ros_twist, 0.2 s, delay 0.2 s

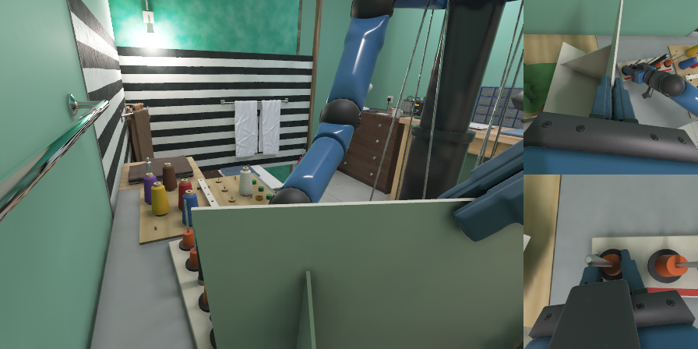R 730 -130 47, 60 -13 -79, -21 -98 0, 31. L 711 133 353, 41 -60 -69, -70 -69 18, 7. Base. Camera 937 132 443, -70 -62 -36, -67 74 2

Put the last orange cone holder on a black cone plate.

right_twist: {linear: {x: 0.004, y: 0.000, z: -0.002}, angular: {x: 0.00, y: 0.00, z: 0.00}}
right_gripper: {position: 0.044}
left_twist: {linear: {x: 0.000, y: 0.000, z: 0.000}, angular: {x: 0.00, y: 0.00, z: 0.00}}
left_gripper: {position: 0.000}
cmd_vel: {linear: {x: 0.000, y: 0.000}, angular: {z: 0.00}}
